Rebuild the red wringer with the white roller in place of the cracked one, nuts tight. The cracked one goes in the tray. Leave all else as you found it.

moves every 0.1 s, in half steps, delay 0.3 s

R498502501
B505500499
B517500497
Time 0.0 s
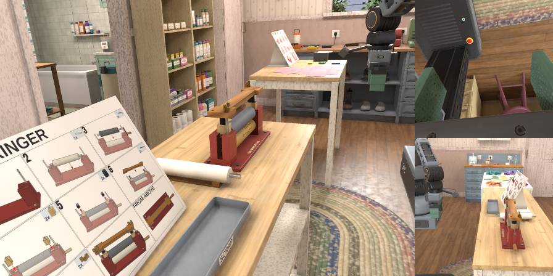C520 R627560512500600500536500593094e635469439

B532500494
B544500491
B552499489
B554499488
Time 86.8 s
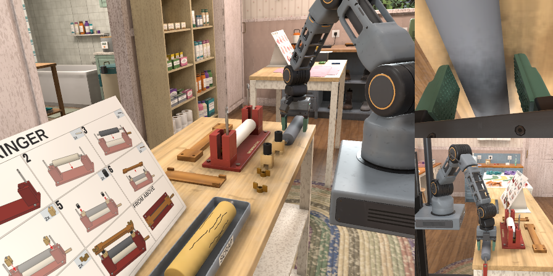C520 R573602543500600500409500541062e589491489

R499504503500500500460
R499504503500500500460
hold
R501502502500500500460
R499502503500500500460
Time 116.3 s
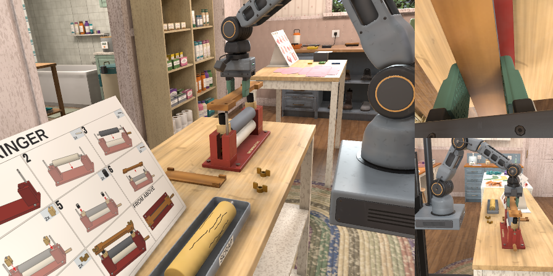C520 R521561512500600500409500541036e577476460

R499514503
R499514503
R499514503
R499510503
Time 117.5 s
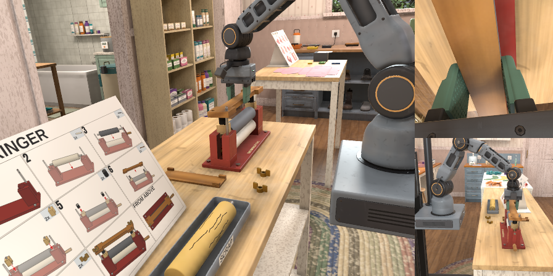C520 R521565512500600500409500541043e575477461

R499458498500504500500
R502456471500522500500
R503464442500544500500
R504476420499560498500
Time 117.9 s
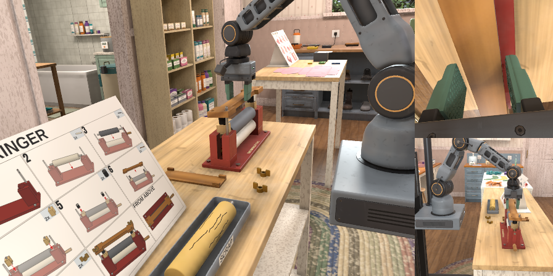C520 R521562512499600500409500542046e576477461

R506488410499566498500
R506496405500570500500
R506502405498572501500
R505516406498570501500
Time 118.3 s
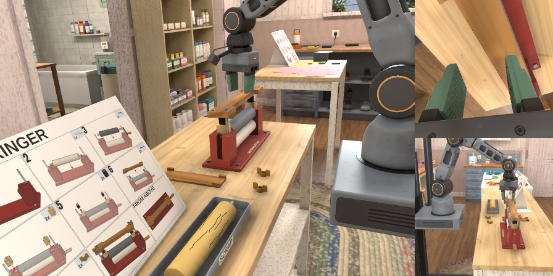C520 R522554498500600500429500570046e582472452

R505532408497568499500
R506550414497564499500
R507564421500560500500
R505572428500556500500
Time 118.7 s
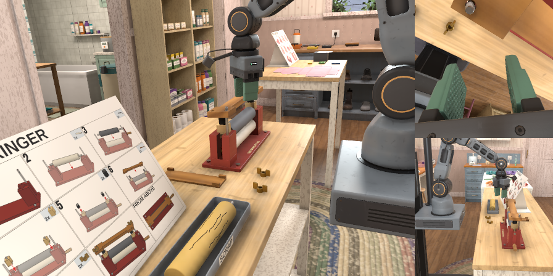C520 R524556477499600501475499597046e590468442

R504574430498552501500
R504578430498552501500
R506576430498552501500
R506576430498552501500
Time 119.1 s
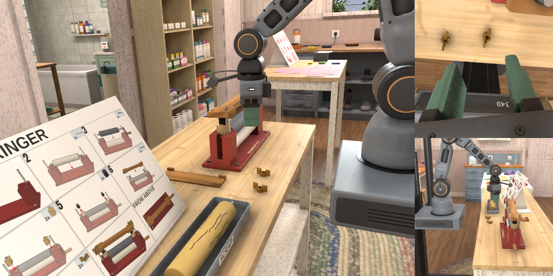C520 R525569459500600501519499598046e589468439

R505574437498548501500
R502568460498532501500
R502556484498514501500
R501534497
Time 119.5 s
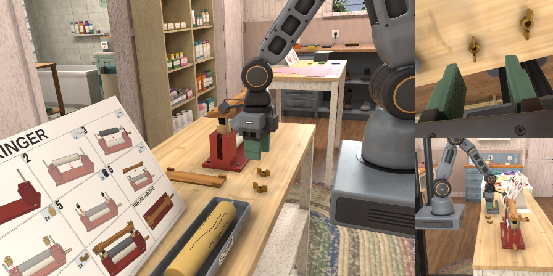C520 R526585443500600501555500583046e581470437

hold
hold
hold
R499522503
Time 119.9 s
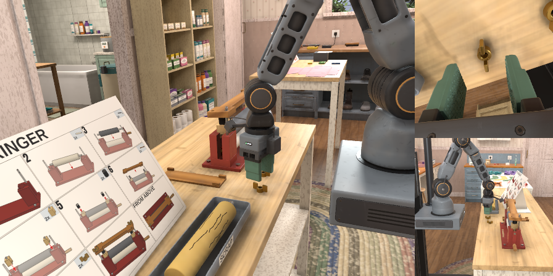C520 R527595439499600500564500577046e572474437

R499538503
R497540503
R499532503
R501520502
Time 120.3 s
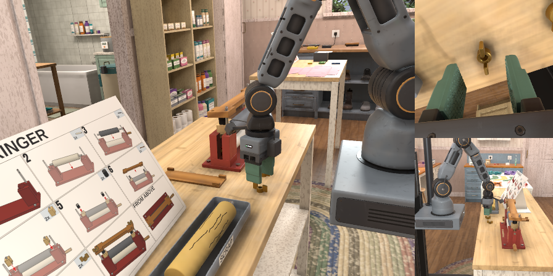C520 R527597439499600500564500577046e570474437

hold
hold
hold
R499502503500500500460
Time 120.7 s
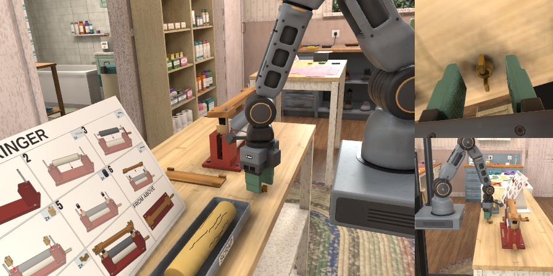C520 R527603439499600500564500577046e564477437

R499502503500500500460
R498502501500500500460
hold
R499504503499500498460
R499504503499500498465
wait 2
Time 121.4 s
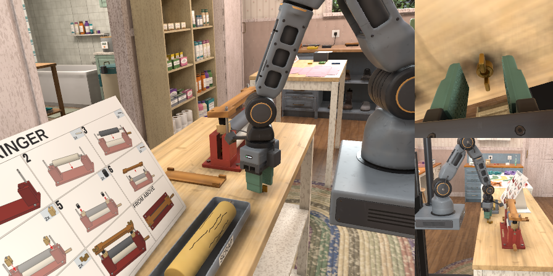C520 R526602439499600500564500577035e564477437

hold
hold
R499498503
R499478503
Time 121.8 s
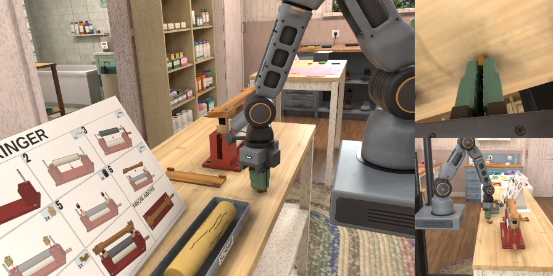C520 R526603439500600500564500577005e564478437

R498452505
R493428518
R485416531
R480410539
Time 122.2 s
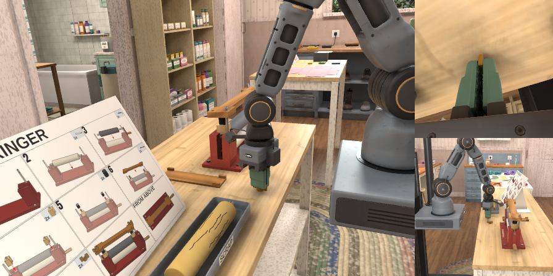C520 R526600439500600500563500577004e566476437

R479410542
R479412542
R477410543
R478410545
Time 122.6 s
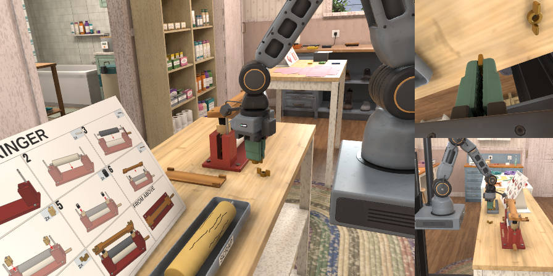C520 R524582445500600500563500577004e580470437

R478412545
R474418551
R470430561
R461458576
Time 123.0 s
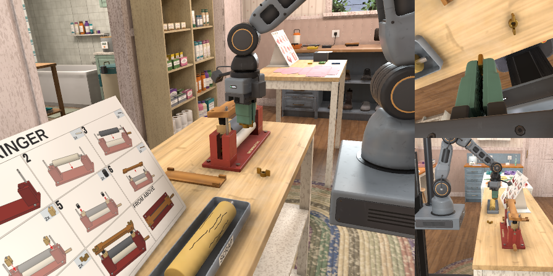C520 R520562453500600500563500577004e590468437

R458488584
R470520561
R489536529
R497528508
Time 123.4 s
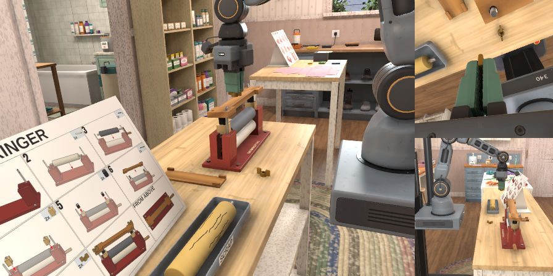C520 R514546466500600500563500577004e588468440

R497514503
hold
hold
R499514503
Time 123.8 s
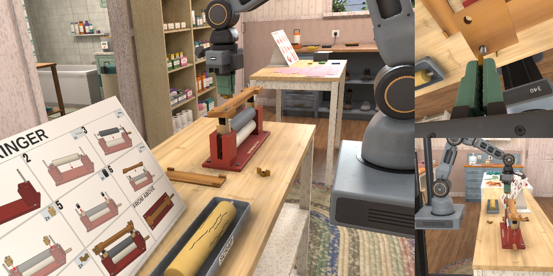C520 R510550474500600500563500577004e582470444

R499526503
R499530503
R499528503
R499524503
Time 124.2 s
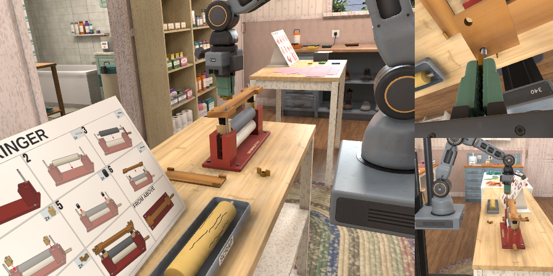C520 R510551474500600500563500577004e582471444

R499518503500506500500
R499512503500544500500
R501506502500582500500
R501506502500600500500
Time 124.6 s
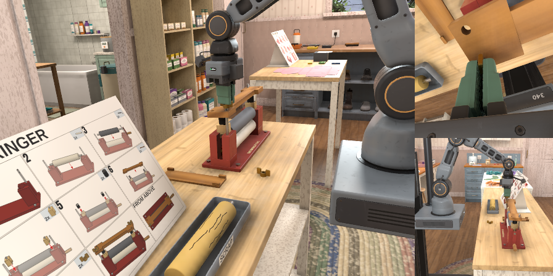C520 R510557474500600500563500577004e580471445

R501506502500604500500
R501506502500606500500
R501506502500606500500
R501506502500604500500
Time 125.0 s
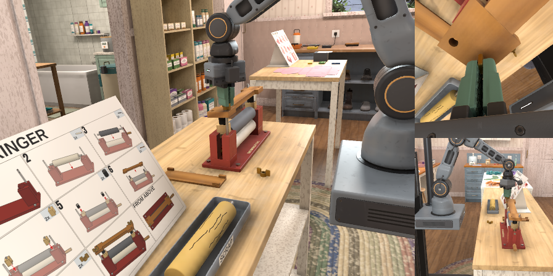C520 R510558474500600500593500537004e579471445

R500506500500598500500
R498506501500562500500
hold
R499506503499504498500
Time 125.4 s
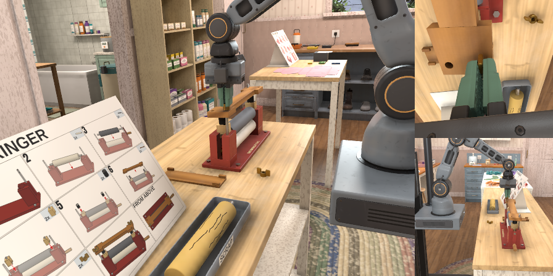C520 R510558474500600500592500460004e579471445

hold
hold
R499502503500500500500
hold
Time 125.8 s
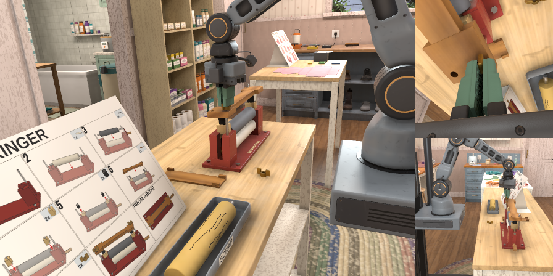C520 R510558474500600500578500437004e579471445

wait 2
R499504503500500500540
R499504503500500500540
R499504503500500500540
R499504503500500500539
R499502503
hold
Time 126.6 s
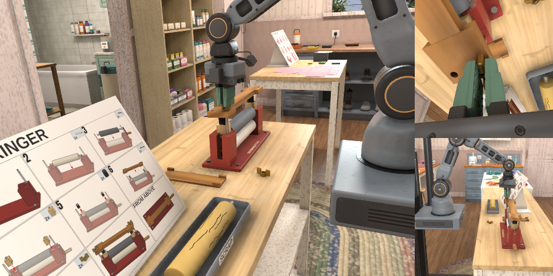C520 R510558474500600500577500437012e579471445

hold
hold
hold
R484502494500492500500
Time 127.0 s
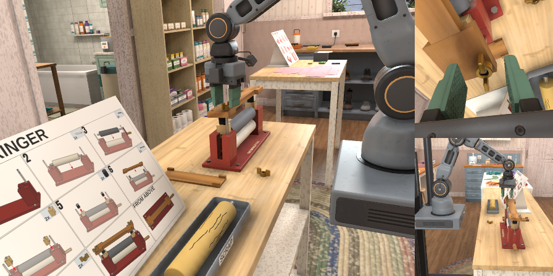C520 R510558474500600500578500437047e579471445

R466500482497484499500
R458500479497480499500
R461502486500478500500
R467504499500478500500
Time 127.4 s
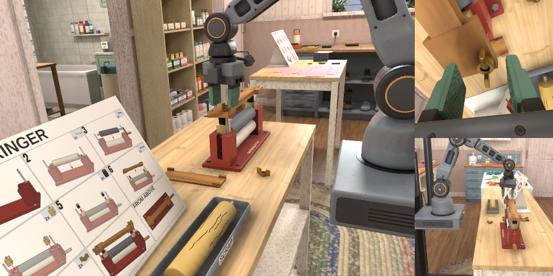C520 R507557473500600500580500440047e579472445

R468504512500478500500
R477502523501478502500
R490504531501478502500
R503504536498478501500
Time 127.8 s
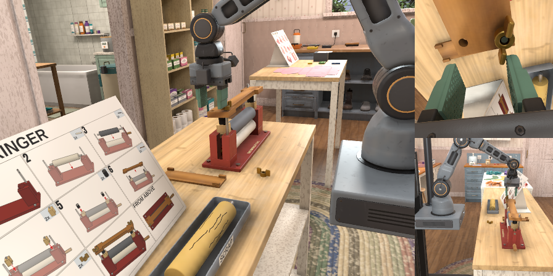C520 R500557470501600500589499454047e573474445

R509504540498478501500
R511504541500478500500
R512502536500478500500
R516502526500478500500
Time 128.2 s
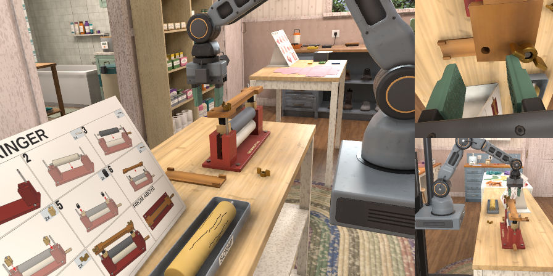C520 R498557476500600499595500469047e570476447

R525504513500478500500
R530504500502478499500
R530502489502478499500
R522502475499478498500
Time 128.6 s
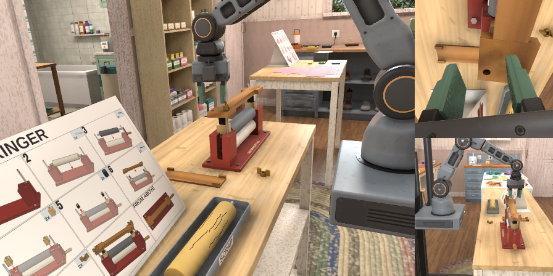C520 R501557483500600500599500486046e571476450

R512502462499478498500
R504504455499478498500
R505504452500478500500
R502504455500478500500
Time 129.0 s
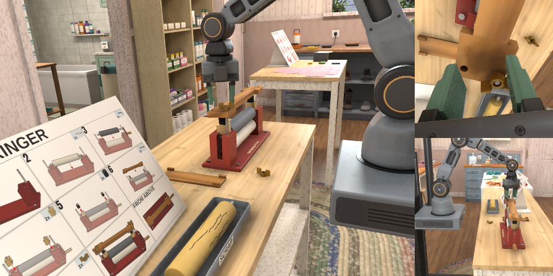C520 R507557479500600500600500503046e576473447

R498502461497478499500
R486502469497478499500
R473502479500478500500
R468504492500480500500
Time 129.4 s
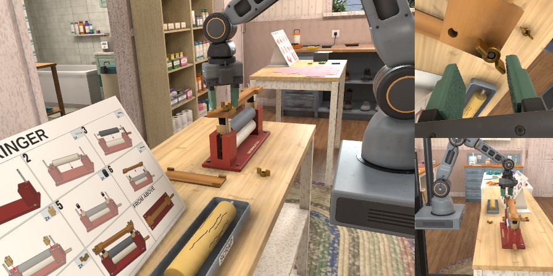C520 R508558468500600501598500520047e579471443

R469504505498480501500
R474504520498478501500
R480504533500478500500
R479504537500478500500
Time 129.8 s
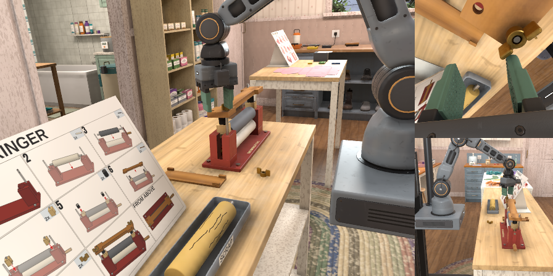C520 R503557464501600500594499535047e576472442

R479504537500478500500
R488504533500478500500
R500502530501478502500
R514502527501478502500
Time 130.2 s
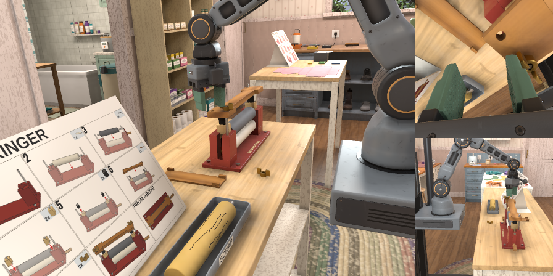C520 R498558470501600500586500550047e572474445

R528502523500478500500
R533504510500478500500
R534502494500478500500
R537502479499478498500
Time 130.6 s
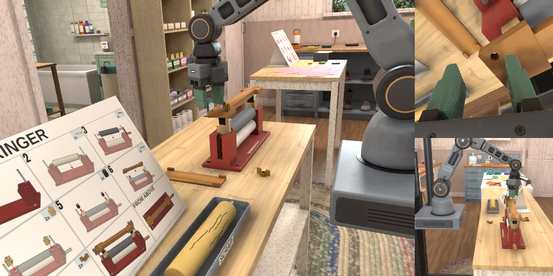C520 R499558475500600500577500564046e571475447

R538502472499478498500
R539502470500478500500
R535502471500478500500
R523504472499478498500
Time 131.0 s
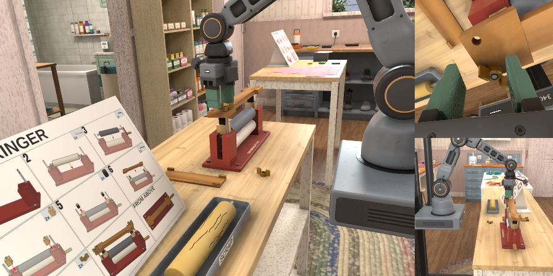C520 R507558473500600500565500576047e577472445

R507504471499478498500
R492504471500478500500
R482502475500478500500
R475502487498478501500
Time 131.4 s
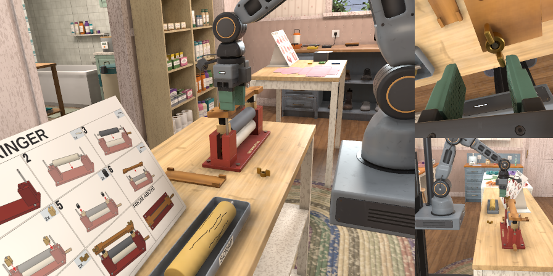C520 R514558466500600500551500586047e584470442

R467504504498478501500
R462504512500478500500
R458504514500478500500
R463504514500478500500
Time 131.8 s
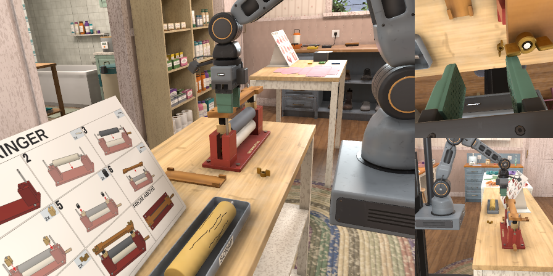C520 R510558462500600500536500593047e583470441

R472504517500478500500
R485502526500478500500
R497502534498478501500
R511502535498478501500
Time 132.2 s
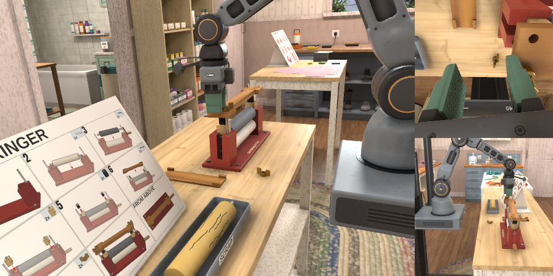C520 R502558464500600500519500598047e576472443

R521504528500478500500
R536504513502480499500
R545504498502480499500
R534502507500486500500
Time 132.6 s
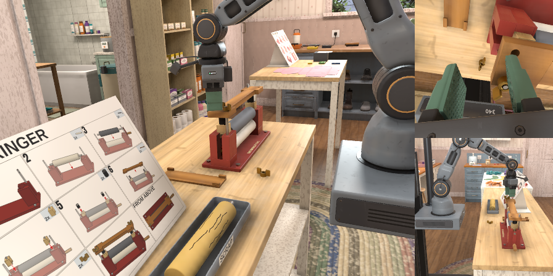C520 R502558470500600499503501600046e574473445

R514502527
R499502529
hold
hold
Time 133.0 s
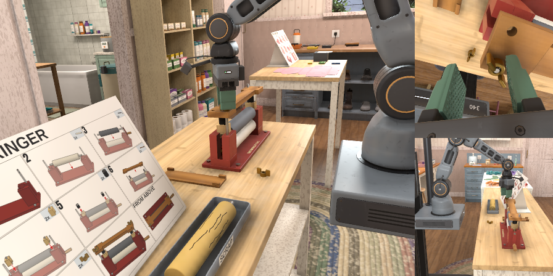C520 R510558472500600500490500600047e580471444

hold
R499504503500500500460
R499504503500500500460
R499504503500500500460
hold
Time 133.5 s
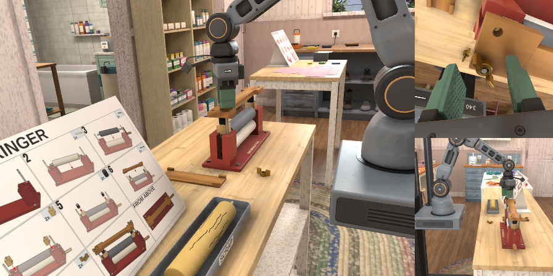C520 R510558474500600500490500600047e579471445

R499502503500500500460
hold
hold
hold
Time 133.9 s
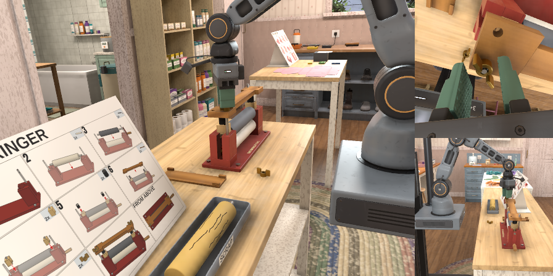C520 R510558474500600500490500600027e579471445

hold
hold
hold
R498504501500522500500
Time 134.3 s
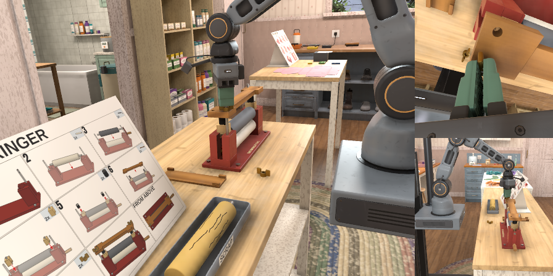C520 R510558474500600501490499600005e579471445

R498504501500552500500
R498504501500566500500
R499504503498568501500
R499504503498570501500
R499504503500570500500
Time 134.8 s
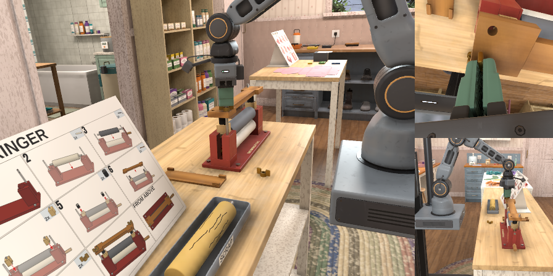C520 R510558474500600501509499600004e579471445

R499504503500554500500
R499504503500536500500
R499504503500522500500
R499504503500514500500
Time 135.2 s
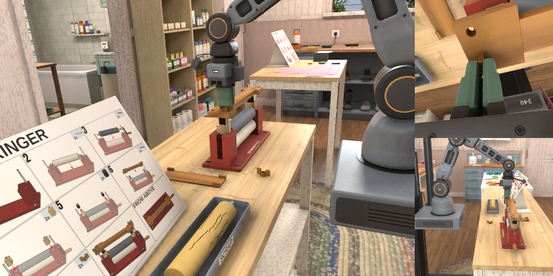C520 R510558474500600500557500582004e579471445

R499504503500498500500
hold
hold
hold
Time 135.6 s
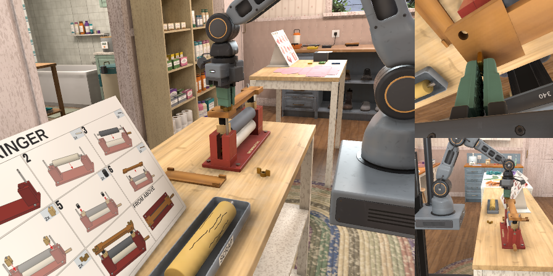C520 R510558474500600501569500572005e579471445

hold
R499504503500502500540
R499504503500502500540
R499504503500502500540
R499504503500502500540
R499502503500502500536
hold
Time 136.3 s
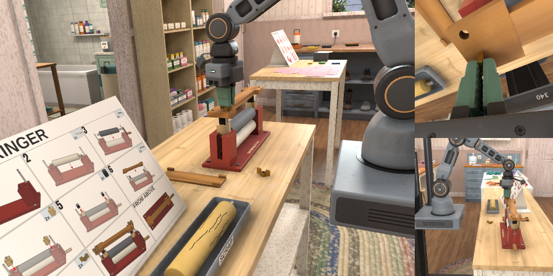C520 R510558474500600501567499575006e579471445

hold
hold
hold
hold
